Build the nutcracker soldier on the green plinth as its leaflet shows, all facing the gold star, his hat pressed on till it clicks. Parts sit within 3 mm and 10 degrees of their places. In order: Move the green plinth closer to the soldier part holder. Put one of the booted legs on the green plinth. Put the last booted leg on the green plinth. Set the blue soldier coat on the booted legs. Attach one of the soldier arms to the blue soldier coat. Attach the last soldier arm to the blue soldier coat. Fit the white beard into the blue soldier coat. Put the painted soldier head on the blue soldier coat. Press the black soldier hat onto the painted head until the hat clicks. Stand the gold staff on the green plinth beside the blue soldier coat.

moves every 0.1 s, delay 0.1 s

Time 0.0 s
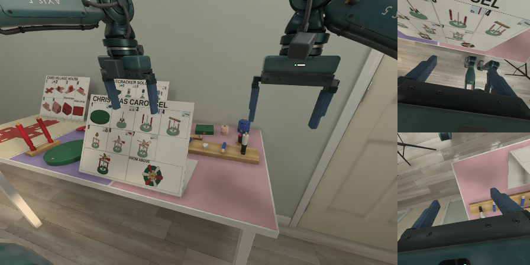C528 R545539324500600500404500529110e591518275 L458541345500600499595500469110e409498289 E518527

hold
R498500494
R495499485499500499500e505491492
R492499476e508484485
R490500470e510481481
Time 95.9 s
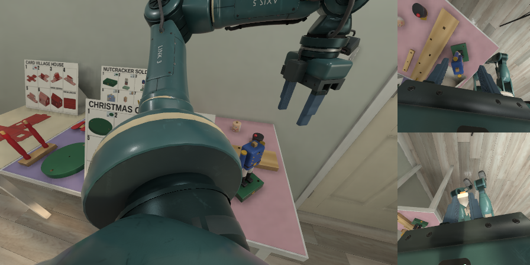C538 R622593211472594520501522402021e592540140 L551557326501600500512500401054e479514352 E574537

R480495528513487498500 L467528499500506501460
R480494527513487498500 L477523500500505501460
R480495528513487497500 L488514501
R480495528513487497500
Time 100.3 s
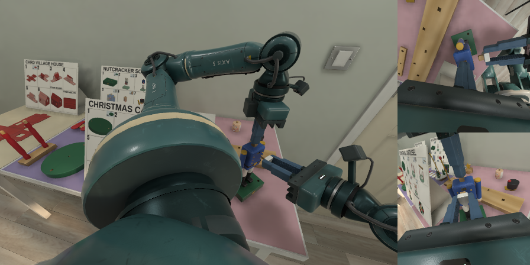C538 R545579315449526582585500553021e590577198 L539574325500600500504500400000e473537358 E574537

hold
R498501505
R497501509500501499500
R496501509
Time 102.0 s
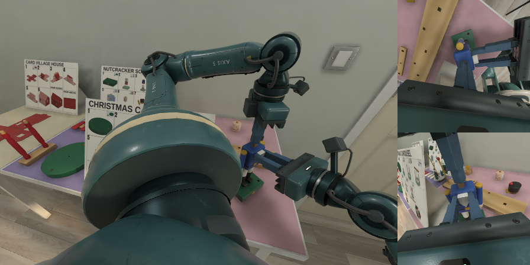C538 R542579321450527582585499552030e588575203 L539574325500600500504500400000e473537358 E574537

hold
hold
hold
R506497490 L500490501
R512494477 L501476503500498500500
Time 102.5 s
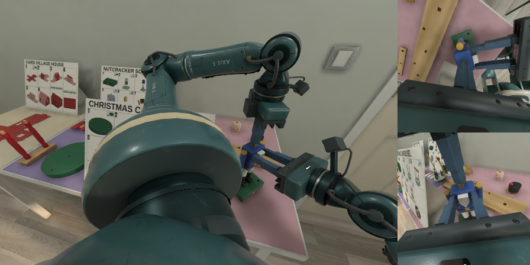C538 R543579319450527582585499553034e588575201 L539572325500600500504500400000e473536357 E574537

R516491464 L506471510500494500500
R515491456 L511478519500489500540
R515494452500499501500 L515491529500485501540
R515497450 L517502536500482501540
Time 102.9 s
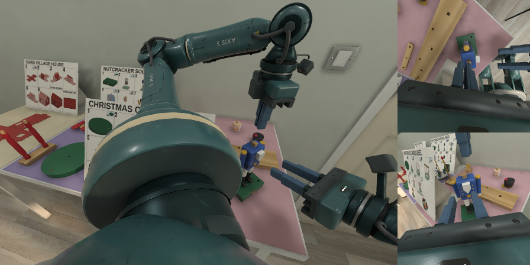C538 R550576302450527582585499552034e593575184 L543563333499600500519500402013e474527356 E574537

R514500449 L516512540500481500540
R513501448 L513519543500481500540
R513502448 L510523543500481500537
R514502448 L508525543501481500500
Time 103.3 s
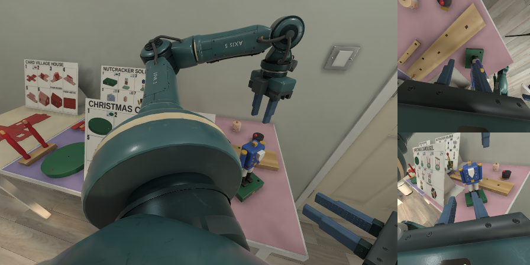C538 R556576280449526582585499553034e592578161 L548570351499600499545500411049e475529357 E574537

R514503448500499501500 L506527543501481500500e502511503
R513504448 L504527543501481500500e503510503
R513504448 L502526543500481500500e503507502
R513504448 L500526544500481500500
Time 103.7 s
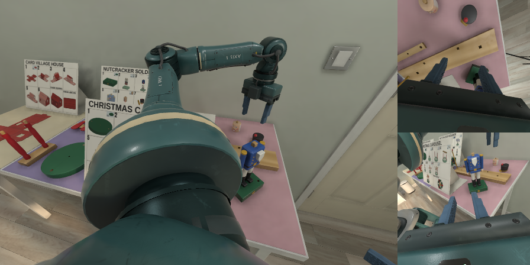C538 R562577257449526582585500553034e584579139 L550581369499600499568500427068e477533358 E574537

R513504448 L499526544501481500500
R513504449500500500500 L499525544501481500500
R512504451e470483459 L499524544501481499500
R511504454 L498523544501481499500
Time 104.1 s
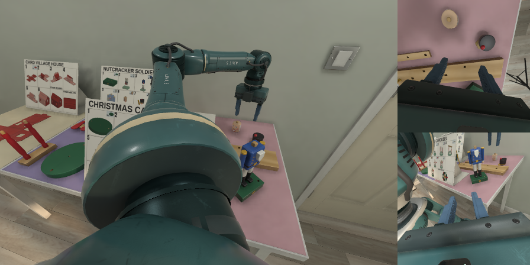C538 R567579236449526582585500552034e571575120 L550592388499600499586500448068e481531358 E574537

R509503461500500500500 L498524542501481499500
R507502470 L498523538501483499500
R505501482 L499521532501486499500
L500517524501489499500
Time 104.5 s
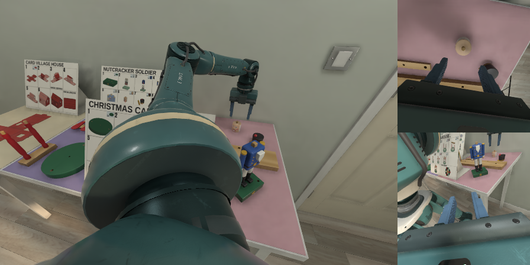C538 R570580223450526582585500552034e563569111 L549602404500600499596500471068e491530359 E574537

L500511513501493500500
L500504504
hold
hold
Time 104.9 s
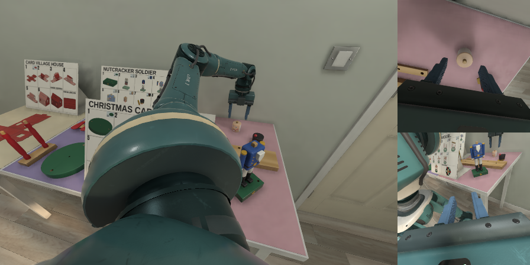C538 R570580222449526582585500553034e563569111 L549604407500600500597500477068e494531359 E574537

L501511499
L501522499
L501528499
L501528500500500500486
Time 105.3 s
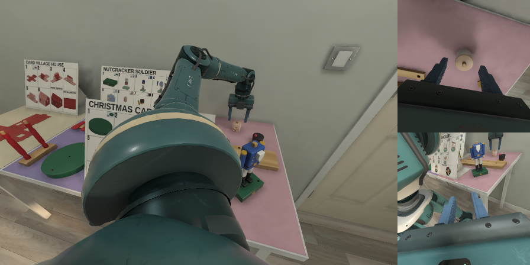C538 R570580222449526582585500553034e563569111 L549612407500600500597500477068e496533359 E574537

L501526500
L500521500
L500512500
hold
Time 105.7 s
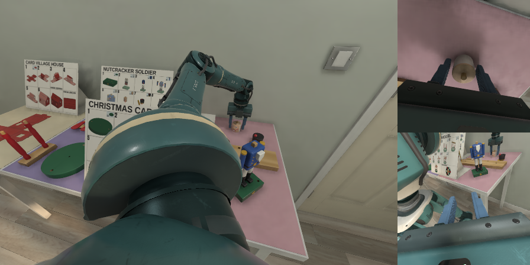C538 R570580222449526582585500553034e563569111 L549621406500600500597500477054e499536359 E574537

hold
L500499500500500500460
L500500500500500500460
L500500500500500500460
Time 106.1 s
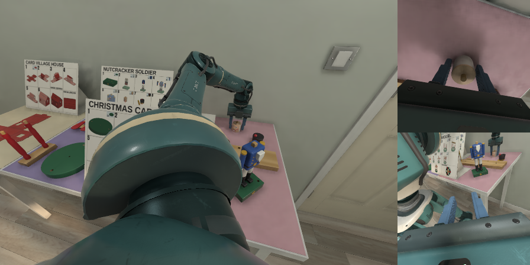C538 R570580222449526582585500553034e563569111 L549621407500600500597500477043e499536359 E574537

L500500500500500500460
L500500500500500500490
L500500500500500500490
L500500500500500500490
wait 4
L500490498500499500500
L499479495500496500500
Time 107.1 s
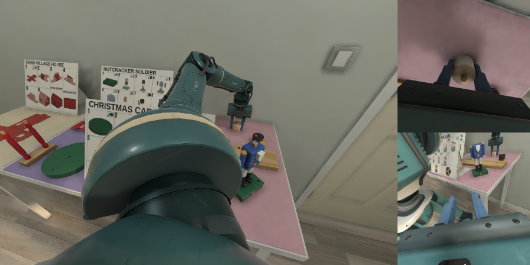C538 R570580222449526582585500553034e563569111 L549619406500600500597500478041e498535359 E574537

L498471486500491500500e477492500
L496470477499486500500e469495500
L495470469499484500500e465497499
L493472464500483500500
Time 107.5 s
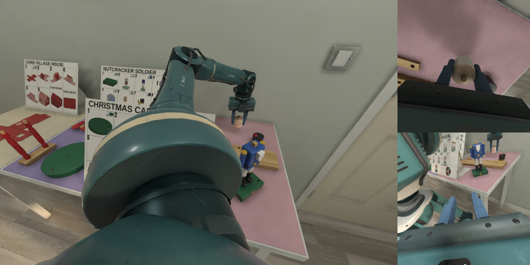C538 R570580222449526582585500553034e563569111 L548607398500600500600500495041e486533359 E574537

L491474461499482501500
L491475459499482501500e469541500
L492475459499482501500e480557500
L493474459499481500500e491553498
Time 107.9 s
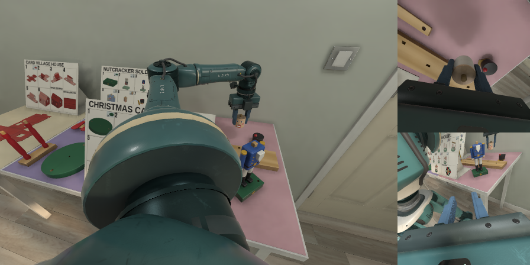C538 R570580223449526582585500553034e563569111 L545595381500600501598500521041e473548359 E574537

L492476459499481500500e496536497
L501499501500499500500
hold
L501499501500500499500
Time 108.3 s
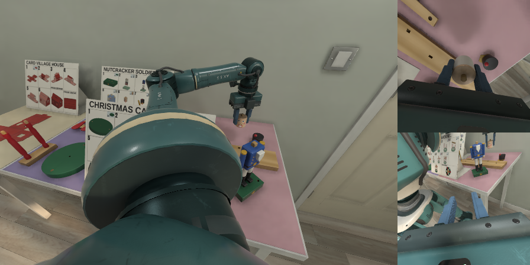C537 R570580223449526582585500553034e563569111 L545594381500600502597500522041e473547359 E574537

hold
hold
L500498501
L500495501
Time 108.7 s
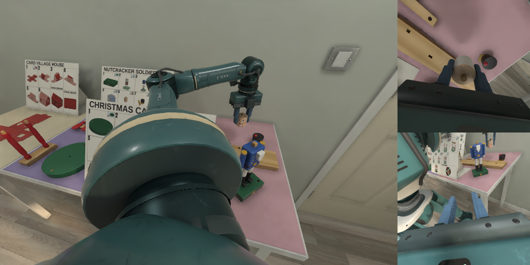C537 R570580223449526582585500553034e563569111 L545593381501600502598499522041e473548359 E574537

L501493501500500500500
L501495501
L501498501
R500499501
